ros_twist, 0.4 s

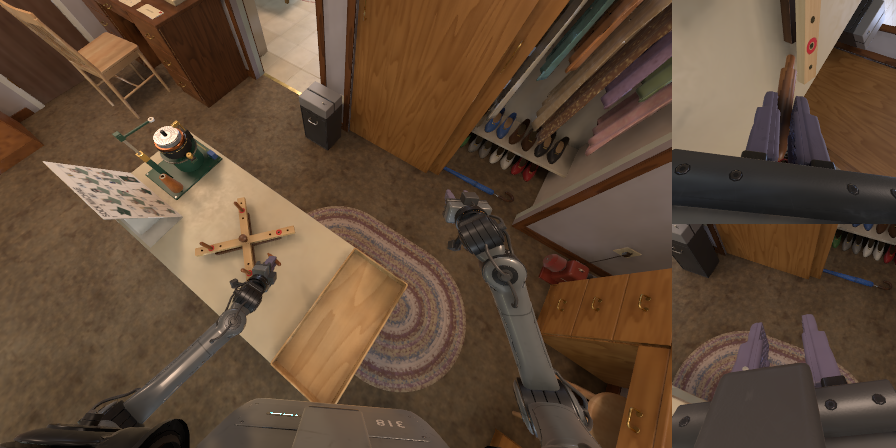R 552 -323 433, 79 -15 -59, -7 -99 15, 34. L 380 264 142, 71 -6 -70, 70 -4 71, 14. Base. Camera 216 4 1013, 36 2 -93, 7 -100 0

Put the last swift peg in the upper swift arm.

right_twist: {linear: {x: 0.000, y: 0.000, z: 0.000}, angular: {x: 0.00, y: 0.00, z: 0.00}}
right_gripper: {position: 0.034}
left_twist: {linear: {x: 0.122, y: 0.018, z: 0.028}, angular: {x: -0.96, y: 0.02, z: 0.96}}
left_gripper: {position: 0.000}
cmd_vel: {linear: {x: 0.000, y: 0.000}, angular: {z: 0.000}}
